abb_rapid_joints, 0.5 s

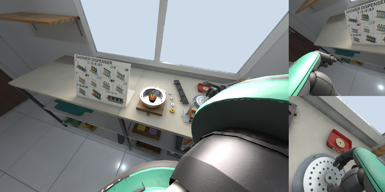R joints -43 36 53 105 34 -61 35, 227 -672 61, 1 -3 -100, 54 -84 3, 41, tips 15 19 124, 24 75 125, 6 76 125, -10 41 65, -21 40 59. L joints 90 66 -53 132 79 -100 60, 380 196 391, 0 0 -100, -100 0 0, 96, tips 15 12 123, 21 -106 124, 4 -106 125, -13 -107 122, -28 -104 102. Torso joints 356. Base. Head -32 45. Camera 82 -43 554, 58 -37 -72, -53 -85 2
T_ROB_R: MoveAbsJ [-42.9,36.3,52.7,105.2,33.8,-60.5,34.5], vmax, fine, tool0;
T_ROB_R: g_MoveTo 41.1;
T_ROB_R: Set_thumb [15.2,19.0,124.2];
T_ROB_R: Set_index [23.5,74.8,125.3];
T_ROB_R: Set_middle [6.0,75.5,125.1];
T_ROB_R: Set_ring [-9.7,40.6,65.2];
T_ROB_R: Set_little [-21.3,39.6,58.9];
T_ROB_L: MoveAbsJ [89.5,66.0,-52.8,132.4,79.2,-100.3,60.4], vmax, fine, tool0;
T_ROB_L: g_MoveTo 96.0;
T_ROB_L: Set_thumb [15.1,12.0,123.1];
T_ROB_L: Set_index [21.1,-105.7,124.2];
T_ROB_L: Set_middle [4.0,-106.2,125.3];
T_ROB_L: Set_ring [-12.5,-106.9,121.6];
T_ROB_L: Set_little [-28.1,-104.4,102.2];
Set_torso [356.0];
Set_base [0.0,0.0,0.0];
Set_head [-31.9,45.0];

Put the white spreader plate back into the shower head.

T_ROB_R: MoveAbsJ [-41.3,35.2,49.4,102.3,31.5,-56.9,34.6], vmax, fine, tool0;
T_ROB_R: g_MoveTo 35.4;
T_ROB_R: Set_thumb [15.0,21.5,124.1];
T_ROB_R: Set_index [23.5,72.4,124.7];
T_ROB_R: Set_middle [6.1,72.8,124.6];
T_ROB_R: Set_ring [-10.7,40.2,66.2];
T_ROB_R: Set_little [-20.3,39.2,59.7];
